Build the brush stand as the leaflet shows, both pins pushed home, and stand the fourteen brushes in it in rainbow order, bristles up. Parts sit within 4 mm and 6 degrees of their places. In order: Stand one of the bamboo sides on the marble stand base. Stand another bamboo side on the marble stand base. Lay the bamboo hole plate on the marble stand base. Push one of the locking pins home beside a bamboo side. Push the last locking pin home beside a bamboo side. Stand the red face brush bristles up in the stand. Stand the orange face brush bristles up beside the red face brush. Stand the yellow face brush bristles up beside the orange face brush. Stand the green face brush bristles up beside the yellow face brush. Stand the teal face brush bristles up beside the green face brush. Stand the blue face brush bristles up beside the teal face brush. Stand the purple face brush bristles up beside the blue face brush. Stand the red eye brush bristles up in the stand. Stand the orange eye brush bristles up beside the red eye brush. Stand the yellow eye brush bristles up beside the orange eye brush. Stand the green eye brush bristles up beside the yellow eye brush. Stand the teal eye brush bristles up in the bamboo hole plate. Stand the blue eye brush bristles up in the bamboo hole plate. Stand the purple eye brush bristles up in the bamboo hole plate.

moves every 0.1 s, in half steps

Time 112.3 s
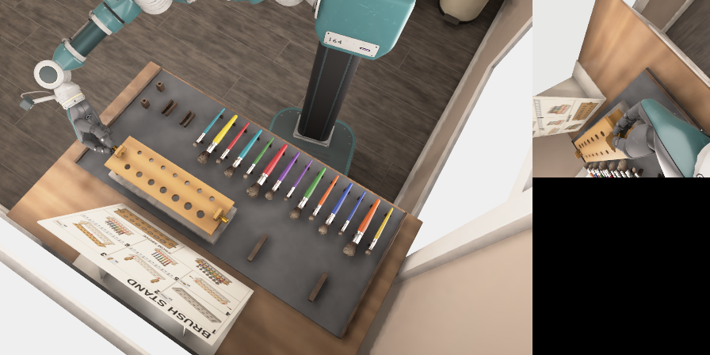C568 R414749372582500442478593470003t515536625i523551624m506559626r490543556l478542551e444696454

Rt498508498m500493497
hold
hold
R508498497
R511498496
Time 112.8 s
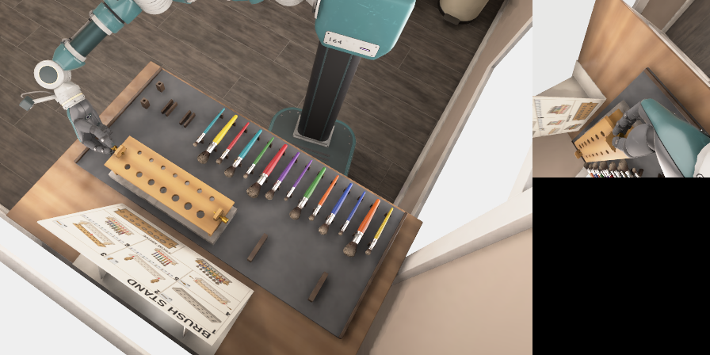C568 R414749372582500442478593469003t515536625i523551624m507559626r490543556l478542551e444696454

R511498496
R511496496
R511496496e499512498
R510498499t499506498m499495498e503514501
Rt500502499m500498499
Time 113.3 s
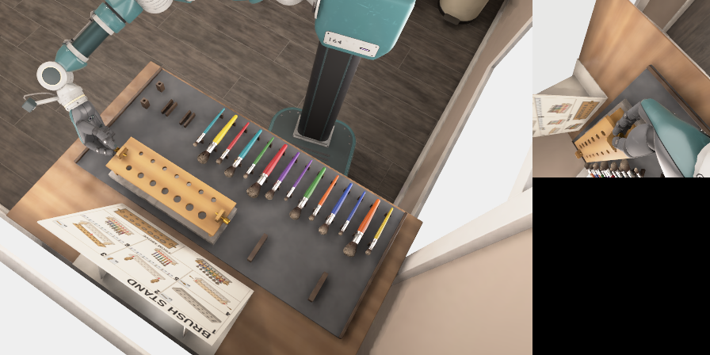C568 R415749371582500442478593469003t515536625i523551624m506558625r490543556l478542551e444697455

Rt500499500i500501500m500501500
Rt500499500i500502500m500502500
R506498500t500499500i500503500m500503501
Rt500498500i500503500m500504501
Rt500495500i500507501m500507501r500499501l500499501
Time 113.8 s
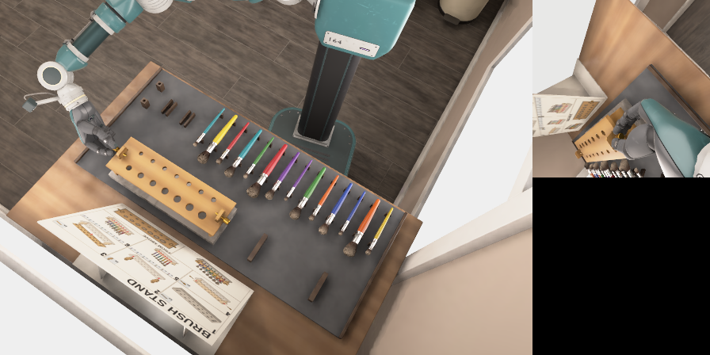C568 R416749371582500442478593469007t515534625i523553624m506559625r490543556l478542551e444697456

Rt500495499i501509501m500509501r500497503l500499504
Rt500497499m500509501r500498506l500499503
Rt500500499i501506501m500507501r500499504l501499506
Rt500501500i501506501m500498500r500500503
Ri501506501m500494500r500500502l501499504
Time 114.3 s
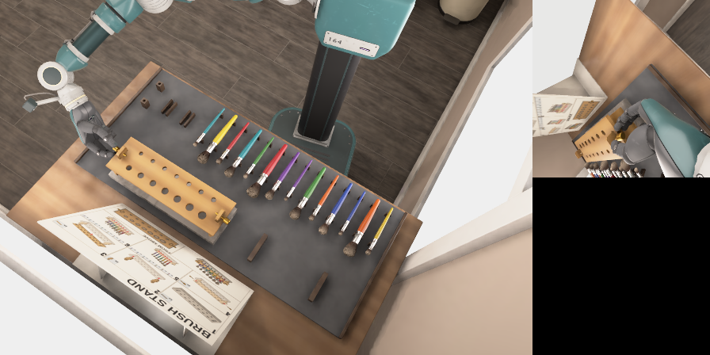C568 R416749371582500442478593469020t515530624i523561625m506569626r490540562l479540558e444697456

Ri501506501r500500502
Rr500500502
Rr500500502
Rr500500502
R503498501
R499498504
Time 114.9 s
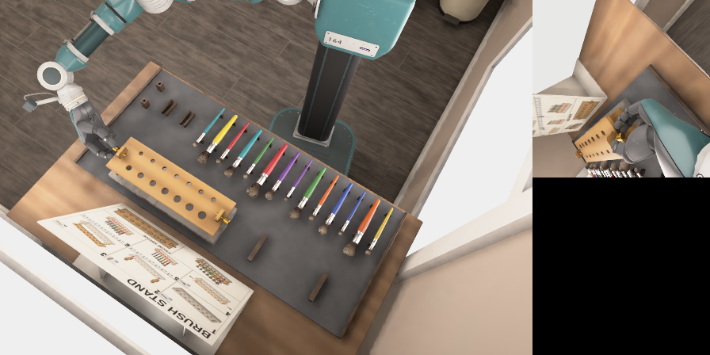C568 R416749371582500442478593469019t515530625i524565625m506564626r490540566l479539559e444697455

R492498509
R486498513i500500501
R479494518i500498500e502522480
R474492522i500497500e504526475
R477496520e504522473
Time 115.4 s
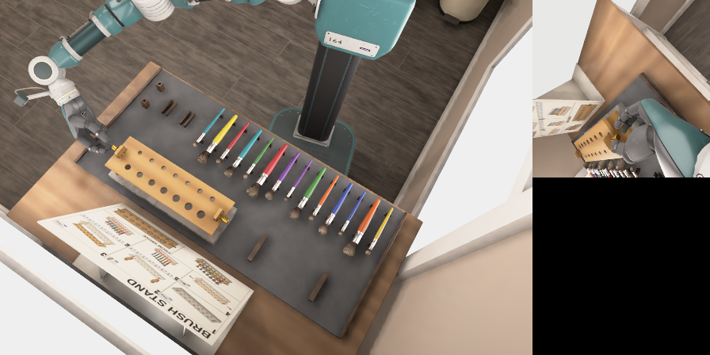C568 R409748375582500442478593469019t515530625i524564626m506563626r490540566l479539559e445700453

R487496511
R497496505
R503496503
hold
hold
B500500499
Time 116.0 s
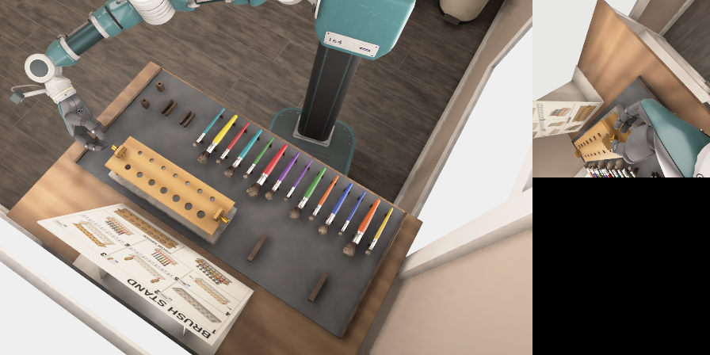C568 R408748376582500443478593469018t515530625i524564626m506563626r490540566l479539559e445701451

B497496489
B493488472
B489481455
B487477446
B488478449
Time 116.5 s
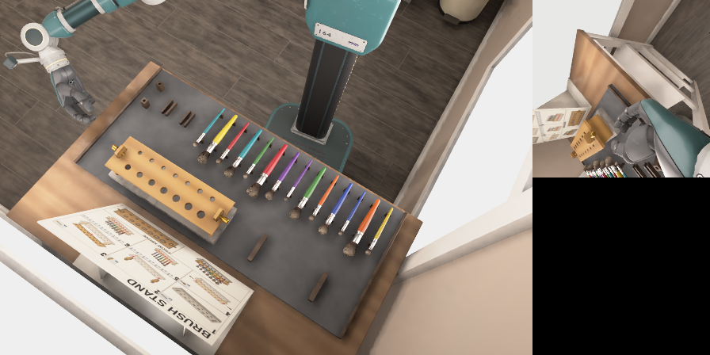C568 R397748396576500435475593472018t515530625i524564626m506563626r490540566l479539559e441701471

B491484462
B495493482
hold
hold
hold
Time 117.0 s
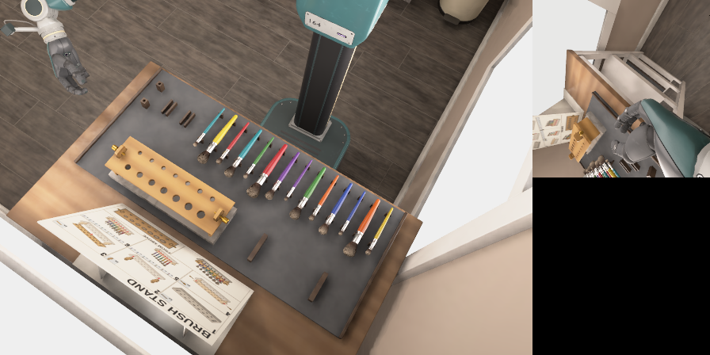C568 R390747417570500428473593474018t515530625i524564626m506563626r490540566l479539559e439701485

hold
hold
hold
hold
hold
Ri500501500
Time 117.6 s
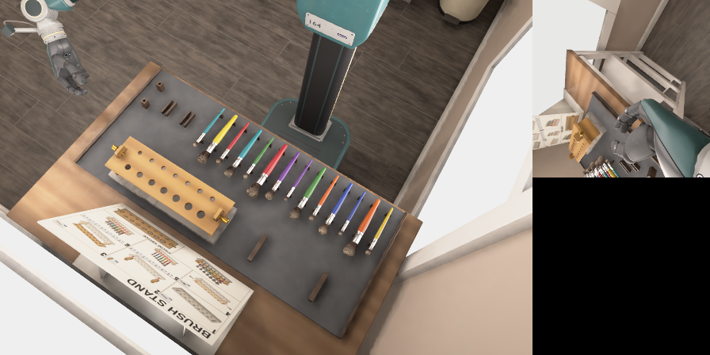C568 R389748417570500428473593474018t515530625i524564626m506563626r490540566l479539559e439701484

Rt500493502i499510502m500495497
Rt500478502i498524502m499482479
Rt500466500i495534499m499479461
Rt500467497i492530496m501489462
Rt500479496m501498476
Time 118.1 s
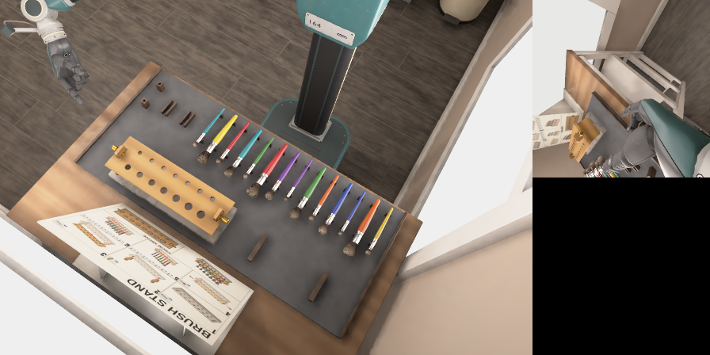C568 R389748417570500428473593474063t515494625i517602625m506543584r490540566l479539559e439701484

Rm501500489
Rm500500494
Rm500501496
hold
R511496501498498501500t500509501i499491501
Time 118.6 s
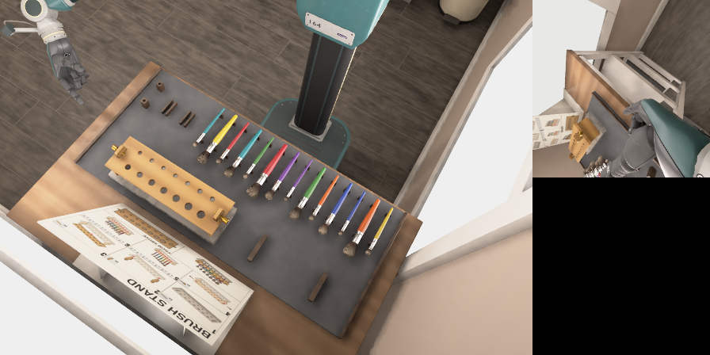C568 R389748417570500428473593474070t515489623i515605624m506544575r490540566l479539559e439701484

R522494497495494504500t500515501i499486501
R536492494492490509500t500515501i500485501
R552488493487484513500t500513500i500487500
R564484491482480515500t500513500i500487500
R571484486480476517500t500514500i500488500
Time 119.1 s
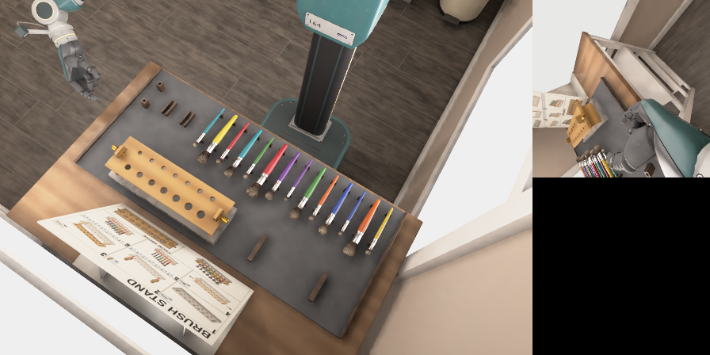C568 R402745415579500439469586460035t515512624i515581625m506544575r490540566l479539559e441698493

R573484486480474517500t500512500i500488500
R575482485479474518500t500509500i500488500
R576482487479476518500t500508500i500495500
R576482487479476520500t500502500i500495500
R576482487481474519500t500503500
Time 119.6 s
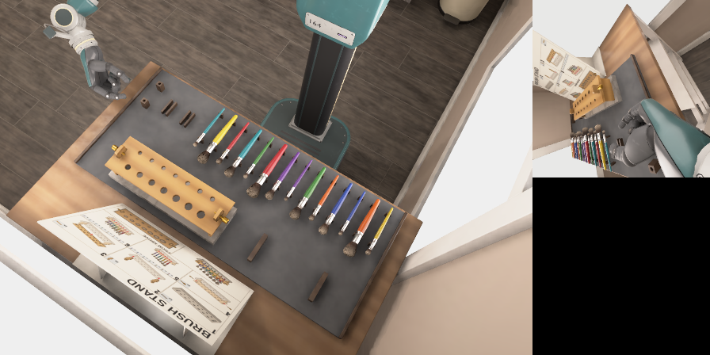C568 R420742412590504457467572439017t515524624i515569625m506544575r490540566l479539559e442692500

R577482484480474517500t501506499i501492499m500500499
R575484485479474518500t500501500i500499500m500500499
R576482487479476518500t500501500m499500500
R576482487480476517500m500500501
R575484485480474517500
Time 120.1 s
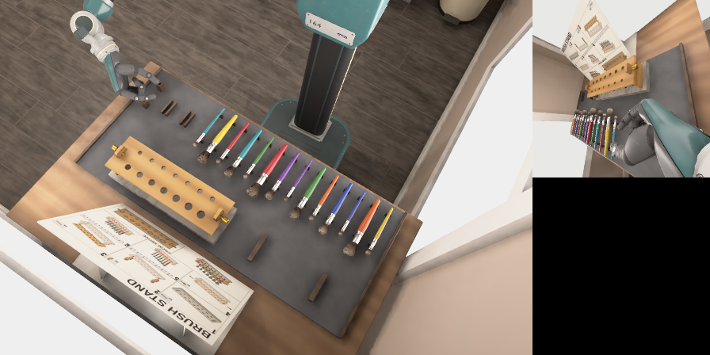C568 R442737408597515480475552419013t515527624i515566625m506544574r490540566l479539559e443688503

R572486482479474520500
R569488479479476520500
R566490476480476517500
R559494469480474517500
R554500465479474518500
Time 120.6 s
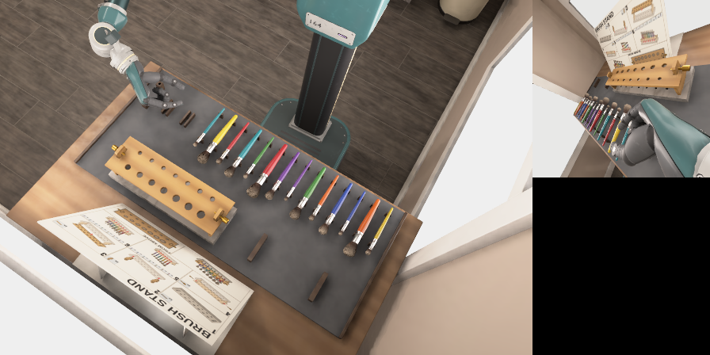C568 R458736403596528497487535407013t515527624i515566625m506544575r490540566l479539559e442692500

R549504462479476518500e490530465
R546506461481476519500
R545506459481476519500
R545508459480474517500
R545508459479474518500
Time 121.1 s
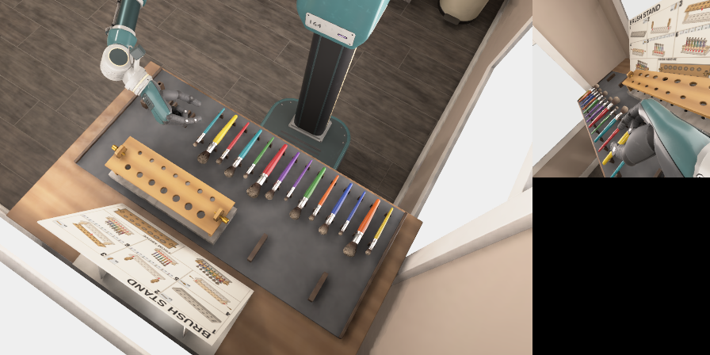C568 R471739391588546514509514401013t515527624i515566625m506544575r490540566l479539559e440701489

R543508460479476520500
R545506459479476520500
R545506459480476517500
R545508459480476517500
R545508459479476518500
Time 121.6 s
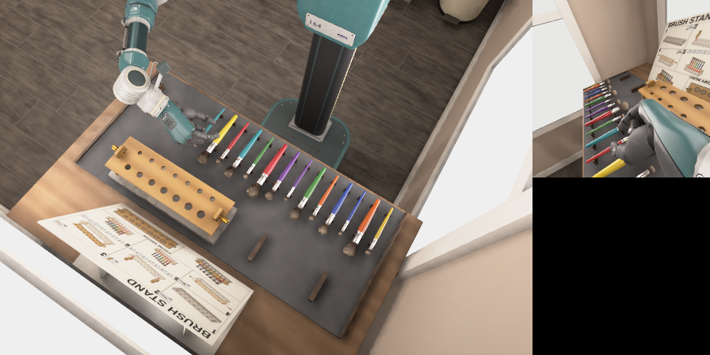C568 R481741381576561523528500404013t515527624i515566625m506544575r490540566l479539559e440710474

R548506461479474518500
R546506461479474520500
R546508461481476519500e506510443
R546508461480476517500
R546508461479476518500
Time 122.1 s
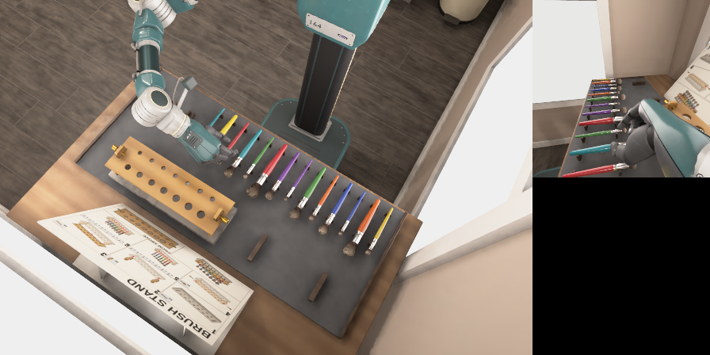C568 R493745369556579525554489416013t515527624i515566625m506544575r490540566l479539559e442714458

R546508461479476520500
R549508462479476520500
R549508462479474518500
R547508463480474517500
R545508464480476517500
